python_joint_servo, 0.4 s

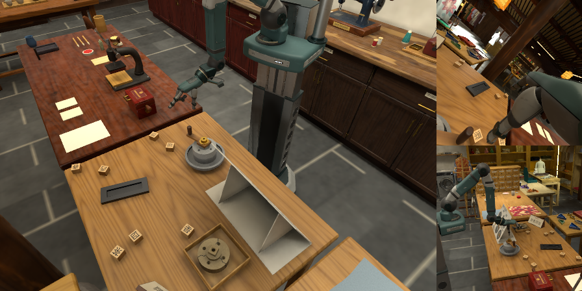R joints 18 43 137 -61 2, 522 -134 256, 39 -10 -91, 86 -31 40, 72, tips 15 -12 123, 15 105 124, 6 43 74. Torso joints 870. Base. Camera 1170 599 958, -55 -46 -70, -63 78 -1
arm.servo_j([0.316, 0.753, 2.397, -1.068, 0.036])
arm.gripper.move(0.072)
arm.move_thumb(0.015, -0.012, 0.123)
arm.move_index(0.015, 0.105, 0.124)
arm.move_middle(0.006, 0.043, 0.074)
torso.move(0.870)
base.move(0.000, 0.000, 0.000)

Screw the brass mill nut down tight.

arm.servo_j([0.352, 0.760, 2.401, -1.150, 0.000])
